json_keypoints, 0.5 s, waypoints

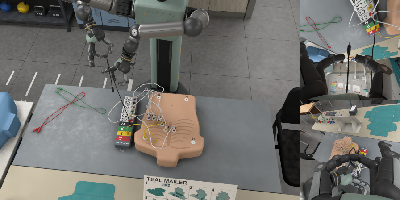R 614 -148 533, 54 57 -62, 53 -80 -28, 0, tips 0 -9 130, 23 77 145, 0 4 132, -23 78 146. L 568 -137 292, 46 -29 -84, 54 84 0, 22, tips 0 21 129, 23 -103 129, 0 -19 131, -23 -101 131. Base. Camera 1546 329 1571, -57 -16 -81, -25 97 -2
{"right": {"points": [549.9, -217.0, 607.3, 609.1, -140.3, 535.8, 619.7, -156.3, 530.2], "thumb": [0.0, -9.5, 129.8], "index": [23.0, 76.9, 145.4], "middle": [0.0, 3.8, 132.4], "ring": [-23.0, 77.6, 145.6]}, "left": {"points": [512.9, -102.0, 393.2, 579.1, -118.7, 292.3, 556.4, -154.5, 292.1], "thumb": [0.0, 20.8, 129.0], "index": [23.0, -102.8, 128.8], "middle": [0.0, -19.3, 130.7], "ring": [-23.0, -100.6, 131.0]}, "base": [0.0, 0.0, 0.000]}

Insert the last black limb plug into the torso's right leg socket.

{"right": {"points": [550.2, -217.0, 607.3, 609.3, -140.2, 535.8, 619.9, -156.2, 530.2], "thumb": [0.0, -2.3, 125.5], "index": [23.0, 77.9, 145.5], "middle": [0.0, -8.3, 124.1], "ring": [-23.0, 76.6, 145.5]}, "left": {"points": [538.5, -125.2, 376.2, 604.3, -142.9, 275.4, 582.6, -177.0, 275.3], "thumb": [0.0, 18.8, 128.9], "index": [23.0, -103.0, 128.5], "middle": [0.0, -17.3, 130.7], "ring": [-23.0, -102.6, 129.0]}, "base": [0.0, -0.1, 0.000]}
